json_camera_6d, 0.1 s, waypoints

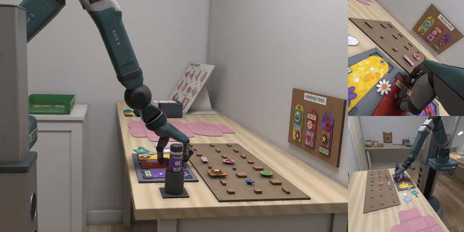R 0 145 1161, -4 98 21, 98 0 20, 12, tips 18 28 106, 17 66 108, 6 44 74. Base. Camera 343, 4 -98 -17
{"arm": {"position": [0.000, 0.145, 1.161], "rotation": [-0.193, -0.211, 0.958, 0.980, 0.001, 0.197], "gripper": 0.012, "thumb": [0.018, 0.028, 0.106], "index": [0.017, 0.066, 0.108], "middle": [0.006, 0.044, 0.074]}, "base": [0.000, 0.000, 0.000]}

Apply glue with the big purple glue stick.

{"arm": {"position": [-0.001, 0.135, 1.162], "rotation": [-0.193, -0.212, 0.958, 0.980, 0.000, 0.197], "gripper": 0.021, "thumb": [0.017, 0.021, 0.106], "index": [0.016, 0.073, 0.108], "middle": [0.006, 0.044, 0.073]}, "base": [0.000, 0.000, 0.000]}
